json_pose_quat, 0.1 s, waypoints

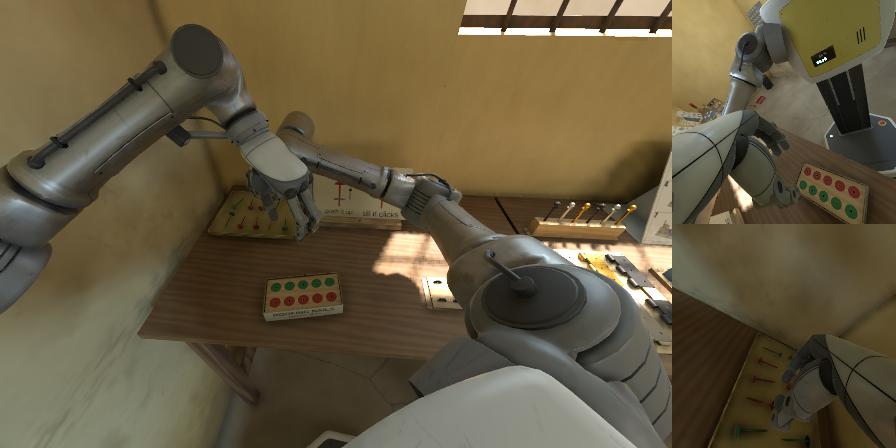R 719 -215 934, -1 1 -100, 78 62 -1, 10, tips 16 31 122, 18 67 124, 7 47 80, -10 43 71. L 443 -163 1081, 0 0 -100, 92 38 0, 54, tips 13 -16 134, 26 -86 135, 6 -86 135, -11 -43 71. Base. Head -34 43. Camera 125 -49 1386, 60 -41 -69, -57 -82 0
{"right": {"position": [0.719, -0.215, 0.934], "rotation": [0.007, -0.436, -0.900, 0.000], "gripper": 0.010, "thumb": [0.016, 0.031, 0.122], "index": [0.018, 0.067, 0.124], "middle": [0.007, 0.047, 0.080], "ring": [-0.010, 0.043, 0.071]}, "left": {"position": [0.443, -0.163, 1.081], "rotation": [0.001, -0.556, -0.831, 0.001], "gripper": 0.054, "thumb": [0.013, -0.016, 0.134], "index": [0.026, -0.086, 0.135], "middle": [0.006, -0.086, 0.135], "ring": [-0.011, -0.043, 0.071]}, "base": [0.000, 0.000, 0.000], "head": [-0.601, 0.750]}

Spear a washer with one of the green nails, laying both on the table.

{"right": {"position": [0.741, -0.196, 0.918], "rotation": [0.007, -0.455, -0.890, 0.001], "gripper": 0.007, "thumb": [0.017, 0.035, 0.122], "index": [0.019, 0.066, 0.124], "ring": [-0.010, 0.043, 0.072]}, "left": {"position": [0.444, -0.163, 1.082], "rotation": [0.001, -0.554, -0.833, 0.000], "thumb": [0.013, -0.015, 0.134], "middle": [0.006, -0.085, 0.135], "ring": [-0.011, -0.044, 0.071]}, "head": [-0.594, 0.749]}
